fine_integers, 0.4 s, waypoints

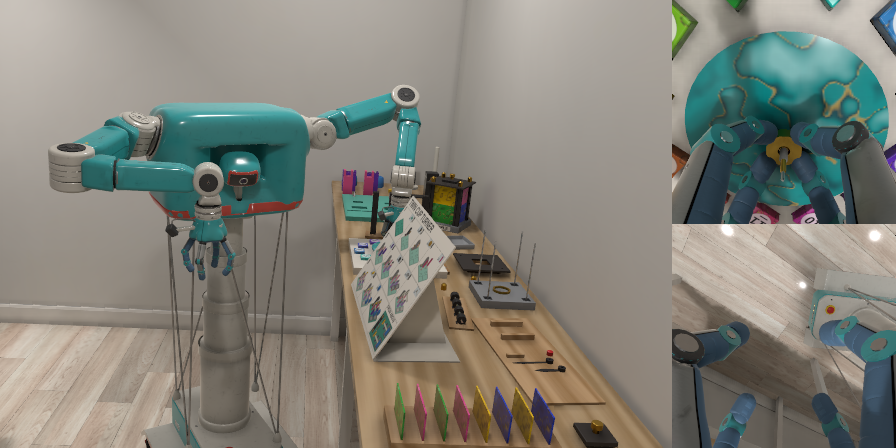R 410 -197 127, 0 0 -100, -78 62 0, 67, tips 0 -40 123, 41 0 123, 0 40 123, -40 0 123. L 232 469 53, 1 -2 -100, -48 -88 1, 19, tips 0 16 123, 16 0 124, 0 -17 123, -16 0 123. Base. Camera 1729 -646 665, -82 49 -29, 49 87 6
40997,-19704,12663,-13588,28258,30,6673,0,-4029,12322,4082,0,12305,0,3984,12259,-4011,0,12286,23216,46905,5307,30314,-7698,178,1896,0,1575,12255,1578,0,12353,0,-1661,12291,-1638,0,12299,0,0,0

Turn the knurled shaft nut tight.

41005,-19600,12663,-13589,28263,29,6696,0,-4028,12327,4024,0,12336,0,4017,12263,-3973,0,12291,23281,46931,5367,23413,-20871,158,418,0,824,11905,178,0,11654,0,-409,11688,-286,0,11699,6,2,-4
